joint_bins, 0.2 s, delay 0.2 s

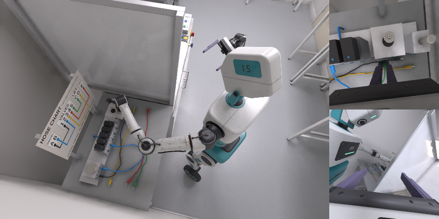R joints 29 31 25 123 -58 92 -43, 339 -172 354, 11 99 -7, 92 -8 39, 128. L joints 77 52 -68 72 -107 93 48, 571 418 61, 12 7 -99, 52 -86 0, 13. Torso joints 391. Base. Camera 8 609 1243, 30 -33 -89, -72 -69 1

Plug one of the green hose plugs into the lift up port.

128 128 128 128 128 128 128 255 128 128 128 128 128 128 128 1 128 128 128 128
